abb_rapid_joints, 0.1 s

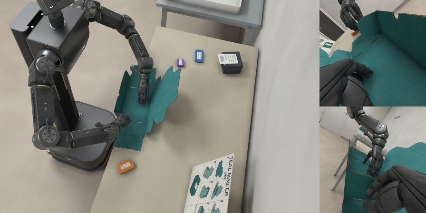R joints 55 62 -89 104 -48 33 106, 407 -147 862, -6 35 -93, 26 91 33, 9, tips 13 29 105, 17 50 105, 3 50 106, -10 51 102, -24 52 92. L joints 30 39 -56 102 66 -55 -33, 432 75 813, 1 -2 -100, -25 97 -3, 81, tips 13 8 103, 18 -89 104, 3 -90 105, -10 -90 102, -24 -88 86. Torso joints 763. Base. Camera 794 -928 2373, -13 52 -84, 95 32 6
T_ROB_R: MoveAbsJ [54.8,62.5,-89.0,103.6,-47.9,32.5,105.6], vmax, fine, tool0;
T_ROB_R: g_MoveTo 8.7;
T_ROB_R: Set_thumb [12.8,28.9,104.7];
T_ROB_R: Set_index [17.4,50.2,105.4];
T_ROB_R: Set_middle [2.9,50.3,105.6];
T_ROB_R: Set_ring [-10.2,50.6,102.1];
T_ROB_R: Set_little [-23.5,52.0,91.9];
T_ROB_L: MoveAbsJ [30.4,38.8,-55.5,101.9,65.9,-55.1,-32.9], vmax, fine, tool0;
T_ROB_L: g_MoveTo 80.6;
T_ROB_L: Set_thumb [12.8,8.1,102.9];
T_ROB_L: Set_index [18.1,-88.9,104.3];
T_ROB_L: Set_middle [3.4,-89.7,105.4];
T_ROB_L: Set_ring [-10.3,-90.3,102.4];
T_ROB_L: Set_little [-23.5,-88.2,85.5];
Set_torso [763.2];
Set_base [0.0,0.0,0.0];

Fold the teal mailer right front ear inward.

T_ROB_R: MoveAbsJ [58.3,66.7,-88.4,108.8,-48.4,32.2,110.4], vmax, fine, tool0;
T_ROB_R: g_MoveTo 14.9;
T_ROB_R: Set_thumb [12.8,23.9,104.7];
T_ROB_R: Set_index [17.4,55.2,105.4];
T_ROB_R: Set_middle [2.9,55.3,105.5];
T_ROB_R: Set_ring [-10.2,55.6,102.1];
T_ROB_R: Set_little [-23.5,57.0,91.9];
T_ROB_L: MoveAbsJ [30.6,38.2,-56.1,100.8,65.0,-55.7,-32.4], vmax, fine, tool0;
T_ROB_L: g_MoveTo 69.9;
T_ROB_L: Set_thumb [12.8,6.3,103.2];
T_ROB_L: Set_index [18.1,-88.6,104.7];
T_ROB_L: Set_middle [1.6,-84.2,107.2];
T_ROB_L: Set_ring [-10.4,-89.9,102.4];
T_ROB_L: Set_little [-23.4,-87.8,85.8];
